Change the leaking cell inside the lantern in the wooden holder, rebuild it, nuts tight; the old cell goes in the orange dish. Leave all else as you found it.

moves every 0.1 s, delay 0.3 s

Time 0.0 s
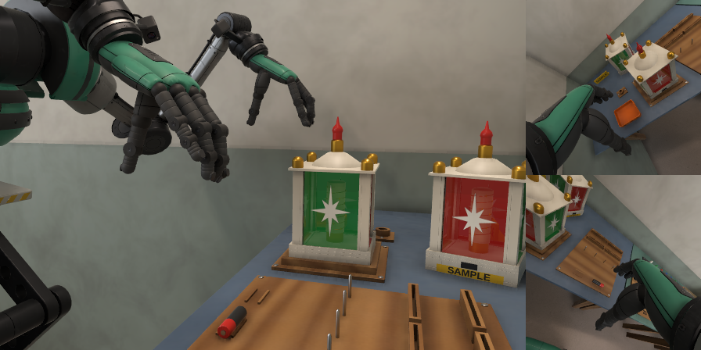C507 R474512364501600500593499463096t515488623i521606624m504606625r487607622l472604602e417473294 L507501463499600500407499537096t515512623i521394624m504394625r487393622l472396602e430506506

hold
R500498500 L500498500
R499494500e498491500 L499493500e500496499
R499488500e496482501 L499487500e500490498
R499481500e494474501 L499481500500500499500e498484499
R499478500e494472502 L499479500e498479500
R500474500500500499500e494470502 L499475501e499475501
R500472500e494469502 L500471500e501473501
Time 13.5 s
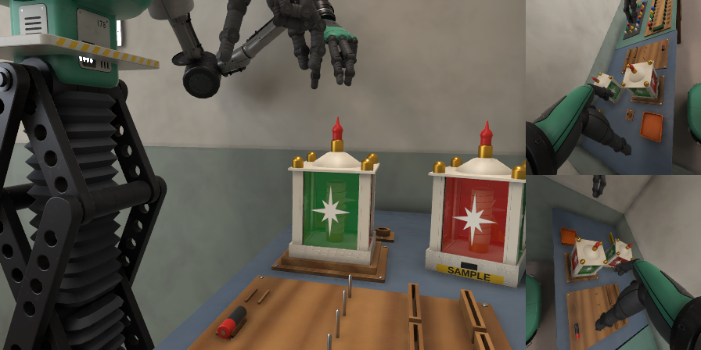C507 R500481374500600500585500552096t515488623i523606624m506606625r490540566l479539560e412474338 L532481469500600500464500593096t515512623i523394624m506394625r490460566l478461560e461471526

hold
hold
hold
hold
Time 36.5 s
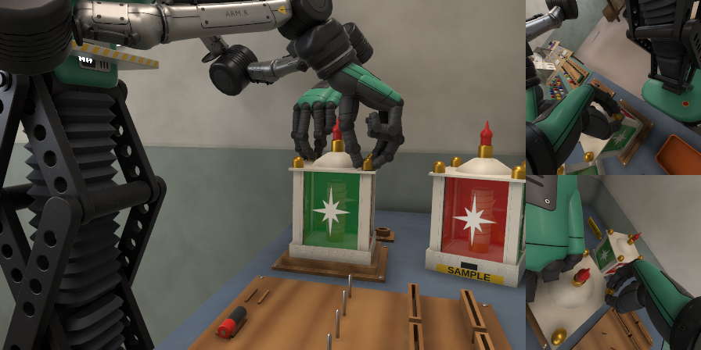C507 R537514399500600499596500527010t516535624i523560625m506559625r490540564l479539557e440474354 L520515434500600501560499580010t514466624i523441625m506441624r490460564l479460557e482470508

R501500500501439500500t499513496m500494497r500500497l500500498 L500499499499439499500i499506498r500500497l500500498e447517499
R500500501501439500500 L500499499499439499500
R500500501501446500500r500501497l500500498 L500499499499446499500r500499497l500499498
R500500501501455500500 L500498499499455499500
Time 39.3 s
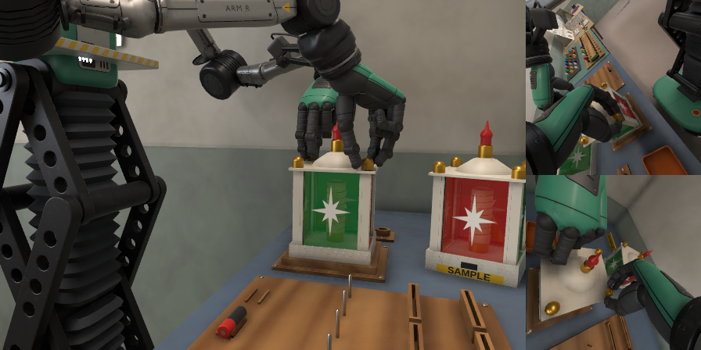C507 R537513399506600498591495541020t515529624i524564625m506565625r490540564l478539557e439472348 L520515434499600505547496588017t515470623i524438625m506438624r490458557l478458551e476473512

R501500500500507502500t500499500m500501500 L500500500499506500500t500496500i499499500m500501500
R500501500499476501500t500502499i500501500m499500500 L500500500500475500500t500495500e483509513
R500500500499454500500t501508498i499499500m500498499l500500499 L499500500500454500500t500496499i499504499m500503499
R500500500500443499500t501513496i499497499m500494498r500500497l500500497 L499500501500443500500t501491497i499508498m500505498r500500498l500499498
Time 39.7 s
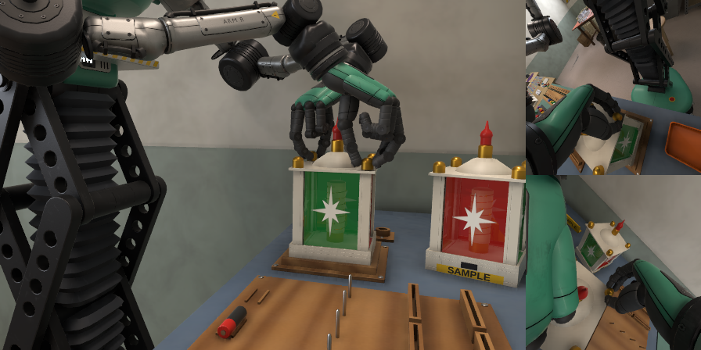C507 R537514399501600500598499482013t515532625i524560625m506560625r490540566l479539559e439477361 L520515434500600500589500546013t515468625i524440626m506441625r490459566l479461559e488468502

R500500499500441499500t501515495i499494498m500493497e516477474 L499499500499440500500t503487495i499509497m499507496r500500497l501500497
R501500499500440500500t500513496r500500497 L499499500499440500500i499507498m499507497l501500497e451512524
R501499499500440500500m500493497r500500497l501501498 L499499500499440500500t504485495i499507498r500500497l501500497
R501499500501439500500l501501498 L499499500499439499500t504486496r500500497e447516502
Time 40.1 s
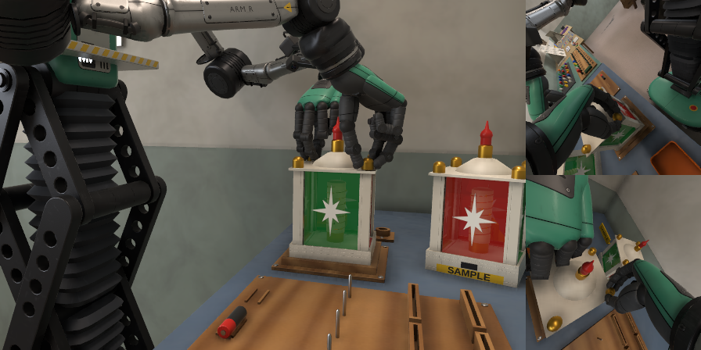C507 R537514399500600499591500542010t516535624i523560625m506560625r490540564l479539558e441472351 L520515434500600501545499589010t513467624i524441625m507442625r490459565l479461558e479472510

R501500500501438500500t499513496r500500497l501501498 L499498500499438499500i498508498l500500498
R501499500501444500500r500500497l500500498 L499498499499445499500i498508497r500500497l500500498
R501499501501453500500 L499498499500454499500
R501500501500459501500t498513496r500501498l500500498 L500498499500459499500r500499497l500499498
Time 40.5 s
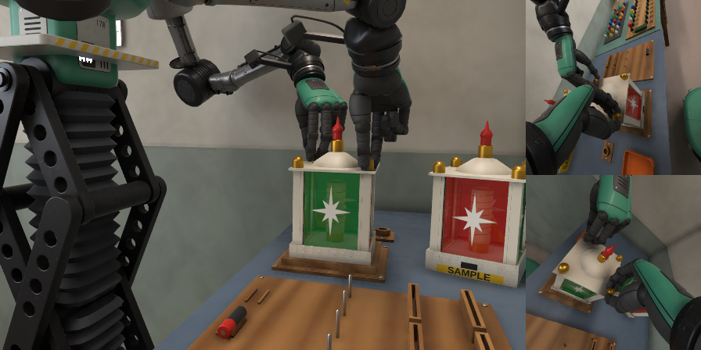C507 R537514399500600499529501596010t517535624i524559625m507560625r490540561l479540555e452462349 L520515434499600500463499593008t513466624i524441625m506444624r490459561l479461555e459477517

R500500501500468500500 L500498499500469499500
R499499501500483500500e516479522 L500498499500483500500
Rt499507498i500498499m500497499 Lt502493498i499504499m500502499
Rt500501500i500501500m500501500r500499501l500500501 Lt499500500i500501500m500500501r500501501l500501501
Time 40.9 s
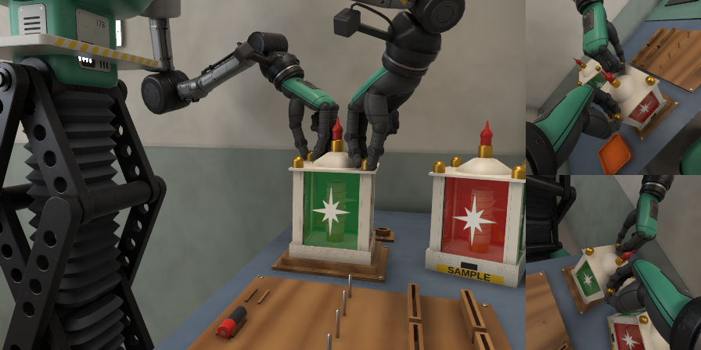C507 R538514399500600500466500594010t517535624i524560625m507560625r490540558l479540553e468450363 L520515434500600500415500553008t513466624i524442625m506444625r490459558l479460553e442483506

R500500501501506500500t500499500i500501500 L500498499500507500500t500501500i500499500m500499500
R500500501503518499500t500499500i500502500m500501500e483517466 L500498499500519501500t500501500i500498500m500498500
R499500500504528497500t500499499i500502500m500502500 L501499499500529502500t501501499i500497499m500497499
R498499499505532497500t500499499i500503500m500503500 L501500500500532503500t500502500i500497500m500497500e529492522
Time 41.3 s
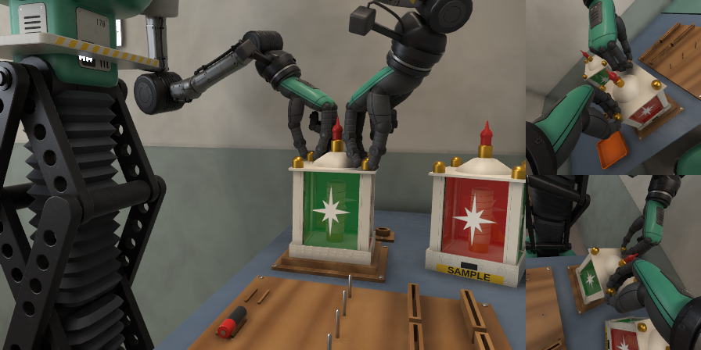C507 R538513399500600500459500591012t517534625i524560625m507561625r490540558l479540553e472445368 L520515434499600500411499546010t513468624i524441626m506444625r490459558l479460553e439484502

R498498499504539498500t500499499i500501500 L500499500500539503500t500503500i500497500m500497500
R499499500502549499500t500499500 L499500500501549502500e544484520
R498500502501555499500t499498500r500500502l500500501e456528476 L500500501501555501500t501501500i500498500m500497500r500500502l500500501
R499498502501555499500i500501500m500501500l500500503e460529490 L501500501500555501500t501499500m500497500l500500502
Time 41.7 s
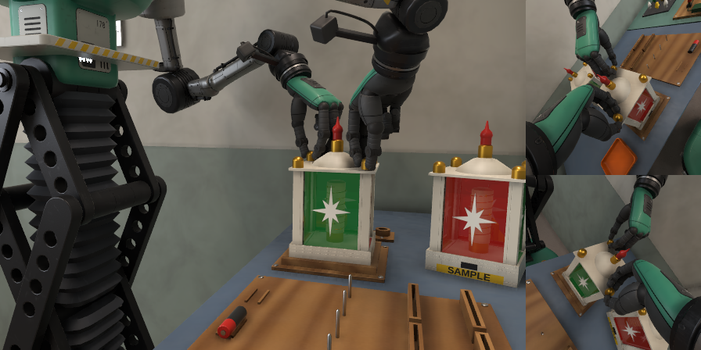C507 R538513399505600504496496600017t517531624i524563625m507563625r490540559l478540553e463453353 L520515433497600501435497576016t513470624i524438625m506440625r490460559l479461553e448482510

R500498501501553499500t498499500r500501504 L501499501500554501500t501499500r500499504l500499504
R501499501500553500500i500501501r500501504l500500503 L500500500500554501500m501498500r500500504l500500503e542490483
R501499501500554500500m500499501r500500505l501499504 L500500500500555501500t501498500i500502500m501501500r500500505l501500504
R502499501501558503500t500504500i500497500m500496500 L499501500498558501500t501495500i500505500m500504500
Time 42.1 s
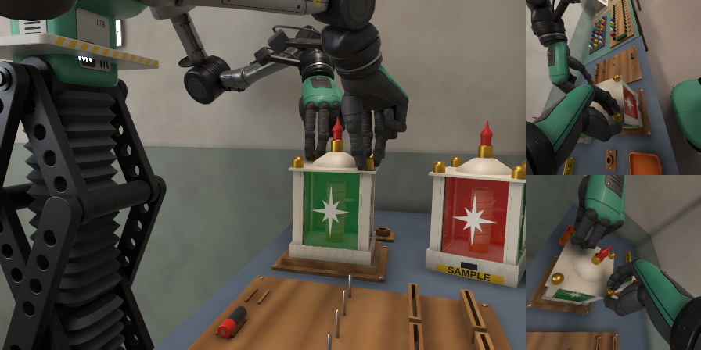C507 R537513399507600500565495576019t516530624i524563625m507564625r491540560l478540555e446464343 L520515434498600504504496600020t514471624i524435625m506437625r491460560l478461554e466476515

R502500500504559505500i500495500m500495500 L500500501496559501500
R501500500503543505500i500495500m500495500 L500500501496542501500t500496500i499505500m500504500l500500501
R500501500t500499500i500499500m499500500 Lt500499500i499501500m501500500
R500501500499486501500t500505499i499499499m499498499r499501499l500500499 L499501500500485500500t501495498i499504498m500502499r500500499l500500499
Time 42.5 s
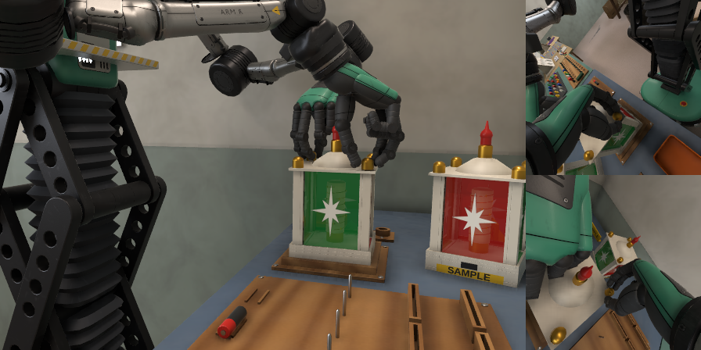C507 R537513399503600498600497509016t515531624i524563625m507562625r491540566l479539559e439473351 L520515434500600503574498568015t515468624i524438625m506438625r491460566l479461559e482471507

R499501500499457500500t501511497i499497498m499496497r500500497l500500497 L499500500501457500500t501489497i499506498m500504498r500500497l500500497
R499500499499442500500t501513496i499495498m500494497r500500497 L499500500500442500500t501489496l501500497e459515531
R500499499500439500500r500500497 L499499500499440500500t501491497r499500497
R501499499501441500500i499494499m500493498r500500497l501501498 L500499499499441500500t502489496i499505498m499504498r499500497l501499498
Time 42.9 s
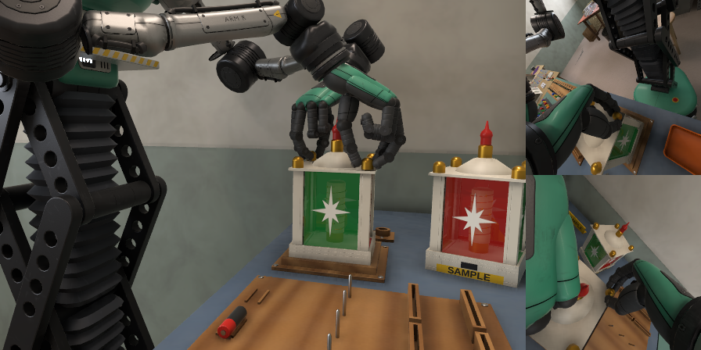C507 R537514400500600500600500498012t515533624i523560625m506560625r490540565l479539559e440476358 L520515434500600500580500560011t515466624i524439625m506440625r491460565l479461559e487469503

R501499500501442500500r500500497l501501498 L500499499499442499500l500500498e452512516
R501499500501441500500r500500497l500501498 L500499499499441499500t503488496i499505498r500500497l500500498
R501500500501438500500t499511497i499495498r500500497l500500498 L499499499499439499500m500503499l500500498e446518490
R501500500501442500500 L500498499499442499500r500499497l500499498
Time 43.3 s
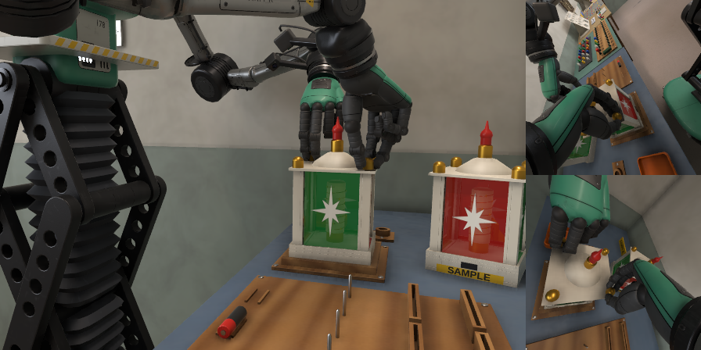C507 R537514399500600499570501572009t516535623i523559625m506559625r490540561l479540556e445467346 L520515434499600501510499599010t514466624i524441625m506441624r490460561l479460555e470474515

R501499500501451499500m500495498r500501498l500501498 L500498499500451499500
R501500500500459500500 L501498499500458499500
R500500501500466500500 L501498499500465499500r500499498l500499498
R500499501499479500500r499501499l500501499 L500498499500479499500
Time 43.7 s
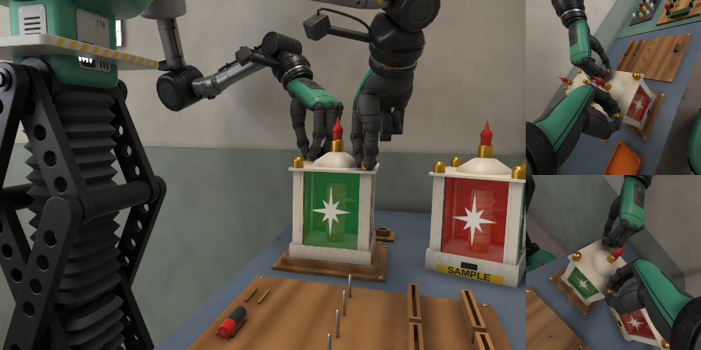C507 R537514399500600500496500600009t516534624i523558625m506558625r491540558l479540553e461456354 L520515434499600500435500576009t514465623i524440625m506441624r490459558l478460553e450481513

Rt499508497i500498499m500497498l500500499 L500499499t502493498i499504499m500502499r500499499l500500499
R500500500t500502500i500499500m500499500r501500500l500499500e503495501 L500499498501499500500t500498500i500501500m500501500r500500501l500501501
R500500500500504500500t500499500i500501500m500501500r501499501l500499501e498501490 L500498499501504500500t500501500i500499500m500499500r500501501
R500500500502515499500t500499500i500502500m500502500e486514470 L501498499500515501500t500501500i500498500m500498500r500501501
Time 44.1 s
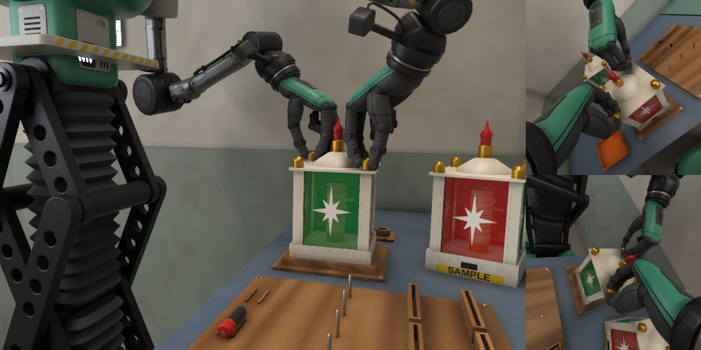C507 R538514399500600500458500591009t516534624i523558625m506558625r490541557l478542552e472446368 L520515434500600500411500545009t514465623i524440625m506441624r490458556l478459551e438485502

R499500499504526498500t500499500i500502500m500502500 L501499499500526503500t501501500i500498500m500498500
R499499499505532497500t500498500i500502500m500503500 L501499499500531504500t500501500i500498500m500498500
R499499499504537497500i500502500 L501499500500537503500t500500499
R499499499502546498500 L501500500500547502500e541485522
